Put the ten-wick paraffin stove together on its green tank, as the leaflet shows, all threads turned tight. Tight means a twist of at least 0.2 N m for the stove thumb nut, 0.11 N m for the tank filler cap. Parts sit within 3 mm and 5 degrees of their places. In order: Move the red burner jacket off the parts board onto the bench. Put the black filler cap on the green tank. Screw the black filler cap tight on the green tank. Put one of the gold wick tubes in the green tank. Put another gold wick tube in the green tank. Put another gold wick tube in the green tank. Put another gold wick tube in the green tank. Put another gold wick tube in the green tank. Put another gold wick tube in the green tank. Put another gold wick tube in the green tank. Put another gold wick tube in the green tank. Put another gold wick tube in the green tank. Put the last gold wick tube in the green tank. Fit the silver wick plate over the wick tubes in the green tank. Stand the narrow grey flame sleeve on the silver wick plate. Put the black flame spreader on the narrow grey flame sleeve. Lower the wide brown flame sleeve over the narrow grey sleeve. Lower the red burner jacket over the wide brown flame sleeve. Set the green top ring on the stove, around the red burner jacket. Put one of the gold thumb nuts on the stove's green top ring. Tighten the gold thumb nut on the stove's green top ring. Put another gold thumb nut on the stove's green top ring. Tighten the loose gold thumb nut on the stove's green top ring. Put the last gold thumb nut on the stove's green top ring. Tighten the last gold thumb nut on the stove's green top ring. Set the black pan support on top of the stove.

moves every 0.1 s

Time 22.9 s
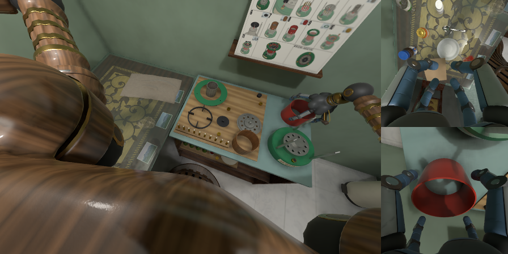C565 R683676361504595531438478575171t500404679i595500679m500595679r404500679e667596236 L327587292500600500576500565050t500535679i535500678m500465678r466500678e396542364

R500469499e505484501
R500473499e505483502
R500481499e503489503
R500490499
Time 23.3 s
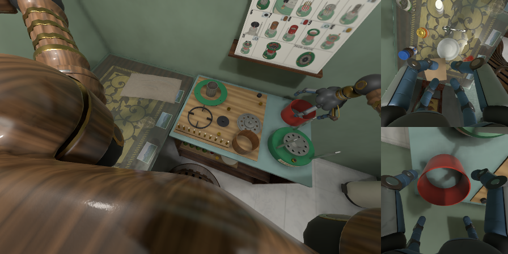C565 R683664361504595531438478575171t500404679i595500679m500595679r404500679e669590236 L327587292500600500576500565050t500535679i535500678m500465678r466500678e397541364

hold
hold
R491489497501501500500t500504500i498500500m500498500r502500500
R480478494502502499500t500510500i493500500m500493500r508500500
